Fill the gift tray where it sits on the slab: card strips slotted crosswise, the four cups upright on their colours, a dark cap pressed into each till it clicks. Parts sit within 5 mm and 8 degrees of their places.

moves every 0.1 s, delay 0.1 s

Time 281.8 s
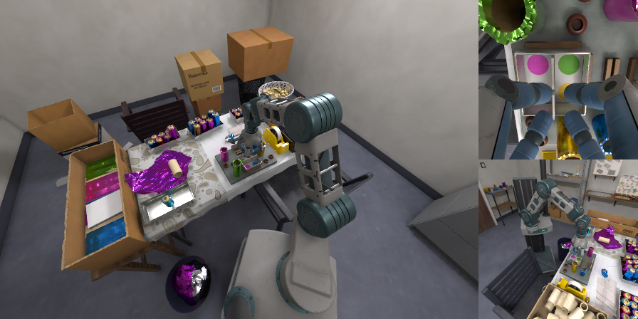C554 R510655383500600501528499596025t500478657i522500657m500522657r478500657e539557325 E519554

R466503536
R464510538
R466512536500499500500
R470512532
R480513522
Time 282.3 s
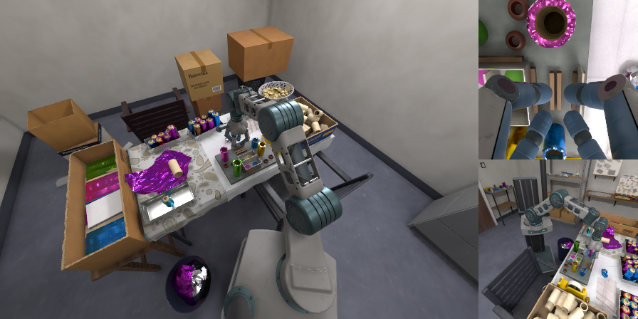C554 R494659400500600499527501596025t500478657i522500657m500522657r478500657e524573339 E519554

R490513511
R497508504
R499503501
hold
hold
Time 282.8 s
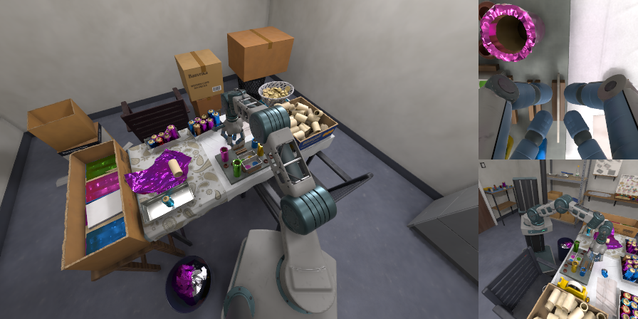C554 R491663404500600500527500596026t500478657i522500657m500522657r478500657e521577341 E519554

R500507500
R500513500
R500517500
R500516500
R500510500
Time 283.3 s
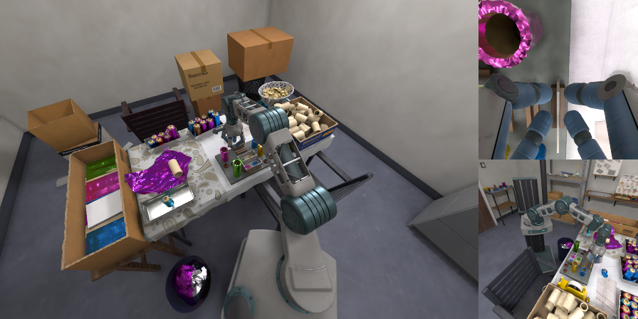C554 R491669404500600500527500596026t500478657i522500657m500522657r478500657e521580343 E519554

hold
hold
hold
Rt500505500i496500500m500496500r504500500
hold
Rt500505500m500496500r504500500
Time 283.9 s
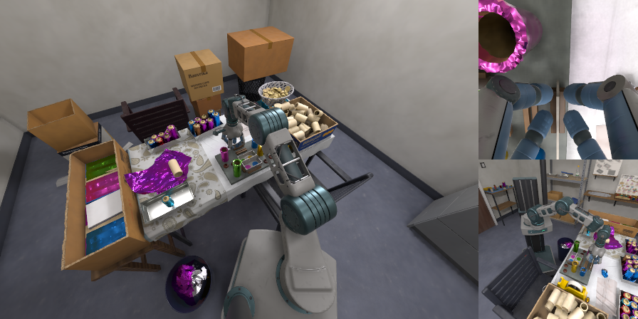C554 R491670404500600500527500596020t500481657i520500657m500520657r480500657e521580343 E519554

Rt500504500i496500500m500496500r504500500
Ri496500500m500496500r504500500
Rt500502499i497500499m500497499r503500499
Rt500505498i493500497m500492497r508500497
Rt500501500i499500500m500499500r501500500
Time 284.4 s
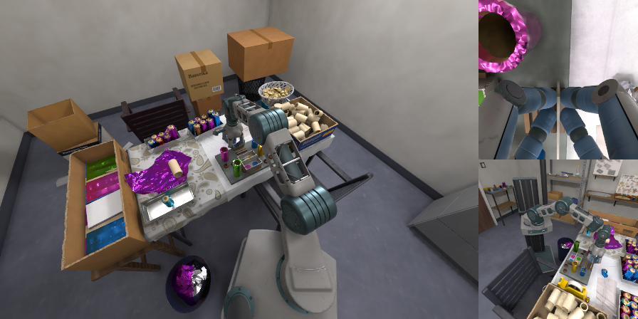C554 R491670404500600500527500596009t500486657i515500656m500515656r485500656e521580343 E519554

Rt500503499i495500498m500496498r505500498
Rt500505497i492500496m500492496r508500496
Rt500506497
hold
R501495499500499500500
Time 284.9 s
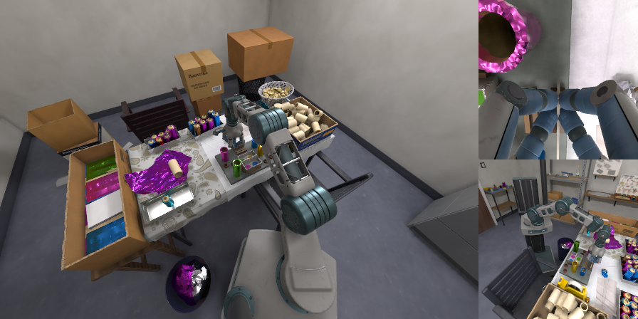C554 R491670404500600500527500596006t500488656i513500656m500513656r487500656e521580343 E519554

R502486498500497500500t500504498
R505481494500492500500
R509482489500486500500
R512487485500482500500e516485489
R513491484500481500500
